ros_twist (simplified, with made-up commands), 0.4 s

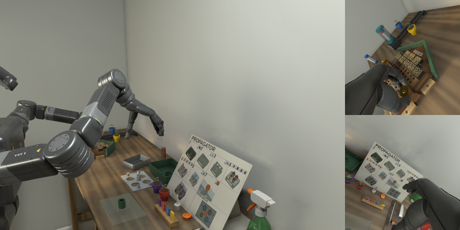R 525 -140 383, 0 0 -100, 100 9 0, 96, tips 15 -12 123, 21 106 124, 4 106 125, -13 107 122, -28 104 102. L 336 626 84, -1 -1 -100, -11 -99 1, 19, tips 16 -29 124, 24 -63 125, 6 -63 125, -10 -40 61, -21 -40 55. Base. Camera 344 -1151 713, 27 93 -25, 96 -28 -1

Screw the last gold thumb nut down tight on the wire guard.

right_twist: {linear: {x: -0.001, y: 0.000, z: 0.000}, angular: {x: 0.00, y: 0.00, z: 0.00}}
right_gripper: {position: 0.096}
right_thumb: {thumb_x: 0.000, thumb_y: 0.000, thumb_z: 0.000}
right_index: {index_x: 0.000, index_y: 0.000, index_z: 0.000}
right_middle: {middle_x: 0.000, middle_y: 0.000, middle_z: 0.000}
right_ring: {ring_x: 0.000, ring_y: 0.000, ring_z: 0.000}
right_little: {little_x: 0.000, little_y: 0.000, little_z: 0.000}
left_twist: {linear: {x: -0.002, y: -0.002, z: -0.001}, angular: {x: -0.02, y: 0.00, z: -1.75}}
left_gripper: {position: 0.004}
left_thumb: {thumb_x: 0.000, thumb_y: -0.008, thumb_z: -0.003}
left_index: {index_x: 0.000, index_y: 0.000, index_z: 0.000}
left_middle: {middle_x: 0.000, middle_y: 0.000, middle_z: 0.000}
left_ring: {ring_x: 0.001, ring_y: -0.003, ring_z: -0.008}
left_little: {little_x: -0.002, little_y: -0.002, little_z: -0.006}
cmd_vel: {linear: {x: 0.000, y: 0.000}, angular: {z: 0.000}}
